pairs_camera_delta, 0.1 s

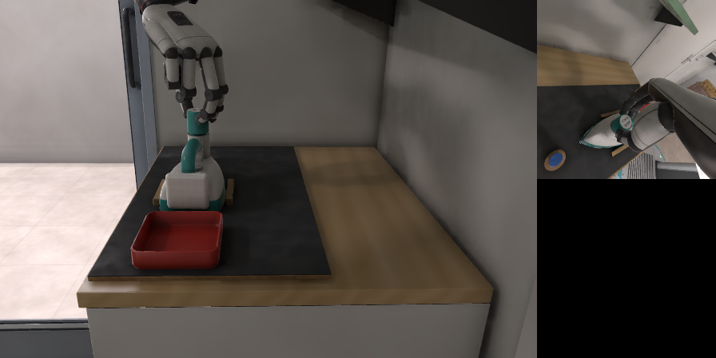R -135 -130 874, -1 93 36, 72 26 -64, 32, tips 22 40 176, 34 92 178, 9 93 178, -14 57 89, -30 56 81. Base. Camera 1157, 1 -93 -36

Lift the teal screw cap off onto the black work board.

position x=+0 y=-1 z=-1 rotation rx=+0.1 ry=-12.1 rz=-4.7 grip=-15 thumb thumb_x=+3 thumb_y=+29 thumb_z=-10 index index_x=-2 index_y=-16 index_z=-5 middle middle_x=-1 middle_y=-16 middle_z=-6 ring ring_x=+0 ring_y=+1 ring_z=-4 little little_x=+1 little_y=+1 little_z=-3 | base forward=+0 left=+0 turn_left=+0.0
